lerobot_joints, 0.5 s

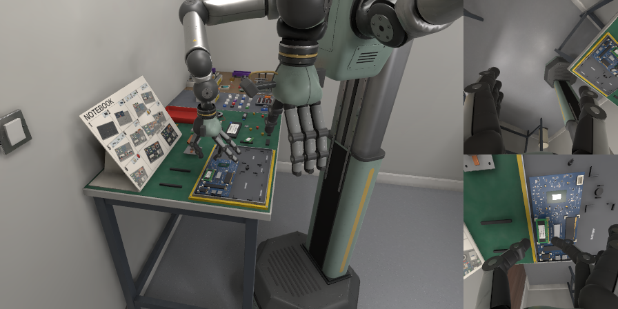R joints 83 20 -109 103 -70 -11 23, 441 -64 95, 1 -1 -100, -86 51 -1, 34, tips 0 -26 145, 23 102 129, 0 25 147, -23 100 131. L joints 150 66 -138 128 -84 22 -126, 396 363 359, 0 0 -100, 1 -100 0, 126, tips 0 76 145, 23 -74 147, 0 -74 147, -23 -74 147. Torso joints 890. Base. Camera 647 771 620, -28 -81 -52, -94 33 0
{"right_j1.pos": 83.5, "right_j2.pos": 20.0, "right_j3.pos": -109.3, "right_j4.pos": 103.3, "right_j5.pos": -70.4, "right_j6.pos": -11.3, "right_j7.pos": 22.9, "right_grip.pos": 27, "right_thumb_x.pos": 0.0, "right_thumb_y.pos": -26.3, "right_thumb_z.pos": 144.9, "right_index_x.pos": 23.0, "right_index_y.pos": 102.4, "right_index_z.pos": 128.7, "right_middle_x.pos": 0.0, "right_middle_y.pos": 25.4, "right_middle_z.pos": 146.8, "right_ring_x.pos": -23.0, "right_ring_y.pos": 100.2, "right_ring_z.pos": 131.4, "left_j1.pos": 150.2, "left_j2.pos": 65.5, "left_j3.pos": -138.3, "left_j4.pos": 128.2, "left_j5.pos": -83.9, "left_j6.pos": 22.0, "left_j7.pos": -125.6, "left_grip.pos": 100, "left_thumb_x.pos": 0.0, "left_thumb_y.pos": 75.7, "left_thumb_z.pos": 144.9, "left_index_x.pos": 23.0, "left_index_y.pos": -74.0, "left_index_z.pos": 146.6, "left_middle_x.pos": 0.0, "left_middle_y.pos": -74.0, "left_middle_z.pos": 146.6, "left_ring_x.pos": -23.0, "left_ring_y.pos": -74.0, "left_ring_z.pos": 146.6, "t1.pos": 889.7, "forward.pos": 0.0, "left.pos": 0.0, "turn_left.pos": 0.0}

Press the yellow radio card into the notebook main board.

{"right_j1.pos": 86.3, "right_j2.pos": 37.4, "right_j3.pos": -111.8, "right_j4.pos": 111.3, "right_j5.pos": -69.1, "right_j6.pos": -11.7, "right_j7.pos": 13.7, "right_grip.pos": 27, "right_thumb_x.pos": 0.0, "right_thumb_y.pos": -27.3, "right_thumb_z.pos": 144.8, "right_index_x.pos": 23.0, "right_index_y.pos": 102.5, "right_index_z.pos": 128.7, "right_middle_x.pos": 0.0, "right_middle_y.pos": 26.1, "right_middle_z.pos": 146.7, "right_ring_x.pos": -23.0, "right_ring_y.pos": 102.7, "right_ring_z.pos": 129.0, "left_j1.pos": 150.3, "left_j2.pos": 65.6, "left_j3.pos": -138.3, "left_j4.pos": 128.1, "left_j5.pos": -84.0, "left_j6.pos": 22.0, "left_j7.pos": -125.9, "left_grip.pos": 100, "left_thumb_x.pos": 0.0, "left_thumb_y.pos": 75.7, "left_thumb_z.pos": 144.9, "left_index_x.pos": 23.0, "left_index_y.pos": -74.0, "left_index_z.pos": 146.6, "left_middle_x.pos": 0.0, "left_middle_y.pos": -74.0, "left_middle_z.pos": 146.6, "left_ring_x.pos": -23.0, "left_ring_y.pos": -74.0, "left_ring_z.pos": 146.6, "t1.pos": 888.7, "forward.pos": 0.0, "left.pos": 0.2, "turn_left.pos": 0.0}
